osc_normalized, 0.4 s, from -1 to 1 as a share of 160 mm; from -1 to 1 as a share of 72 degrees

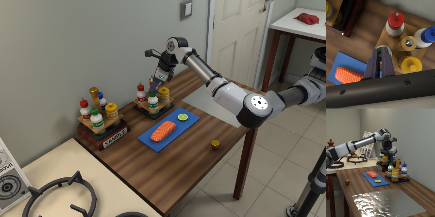R 814 322 142, 43 24 -87, 49 -87 0, 6. Base. Camera 207 989 735, 50 -61 -62, -79 -61 -5

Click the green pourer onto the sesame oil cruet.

[-0.001, 0.001, 0.076, -0.002, -0.004, 0.000, 1.00, 0.000, 0.000, 0.000]
